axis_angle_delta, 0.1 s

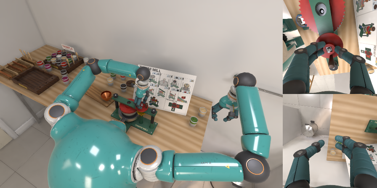R 399 -450 312, 0 0 -100, -15 99 0, 27, tips 0 -23 146, 12 21 146, -12 22 147. L 382 -30 205, 0 0 -100, 97 -25 0, 23, tips 0 20 145, 12 -19 146, -12 -21 146. Base. Camera -187 -289 926, 64 30 -71, 45 -89 3

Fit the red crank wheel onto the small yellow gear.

right position: 0.0 0.0 0.0; gripper: 2.7; thumb: 0.0 0.0 0.0; index: 0.0 0.0 0.0; middle: 0.0 0.0 0.0
left position: 0.0 0.0 -0.2; rotation: -0.03 0.00 -1.00 0.3; gripper: 0.9; thumb: 0.0 -1.2 -0.4; index: 0.0 1.0 -0.3; middle: 0.0 1.0 -0.3
base: 0.0 0.0 0.0
